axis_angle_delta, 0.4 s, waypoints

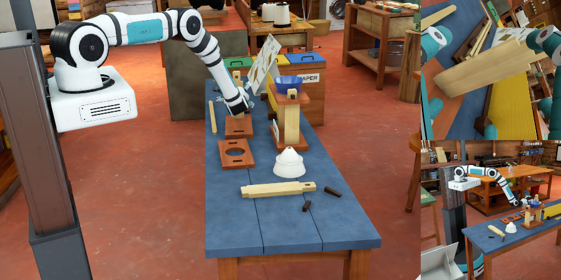R 704 464 157, 40 90 -18, 92 -39 10, 127, tips 0 -74 147, 66 -22 147, 41 57 147, -41 57 147, -66 -22 147. Base. Camera -11 -1106 713, 32 86 -40, 92 -37 -7

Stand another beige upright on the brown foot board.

position: -0.7 -4.6 5.3; rotation: -0.98 -0.15 0.10 25.8; gripper: 13.2; thumb: 0.0 -0.1 0.0; index: 0.5 -0.1 0.0; middle: 0.3 0.3 0.0; ring: -0.2 0.3 0.0; little: -0.5 -0.2 0.0
